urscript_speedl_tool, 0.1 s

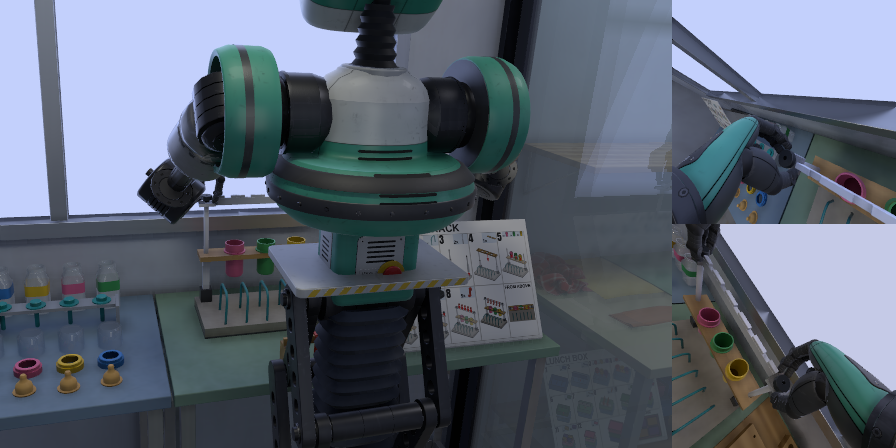R -2 434 1601, 1 100 0, -74 0 68, 30, tips 15 25 124, 23 69 125, 6 70 125, -10 40 66, -21 39 59. L -285 435 1502, 1 100 0, 95 -1 -32, 29, tips 15 -24 124, 24 -68 126, 7 -70 125, -10 -40 66, -21 -39 60. Base. Camera 724, 2 31 95, 100 -6 0

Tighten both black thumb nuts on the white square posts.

speedl(in_tool([-0.002, 0.003, -0.005, 0.01, 0.00, 0.83]), a=5) # right
rq_move(195) # right
set_thumb([0.000, 0.000, 0.000]) # right
set_index([0.000, -0.023, 0.000]) # right
set_middle([0.000, -0.023, 0.000]) # right
set_ring([0.000, 0.000, 0.000]) # right
set_little([0.000, 0.000, 0.000]) # right
speedl(in_tool([0.003, -0.003, 0.003, 0.00, -0.01, 0.83]), a=5) # left
rq_move(226) # left
set_thumb([0.000, -0.016, -0.005]) # left
set_index([0.000, 0.020, -0.004]) # left
set_middle([0.000, 0.000, 0.000]) # left
set_ring([0.000, 0.000, 0.000]) # left
set_little([0.000, 0.000, 0.000]) # left
set_base([0.000, 0.000, 0.00])
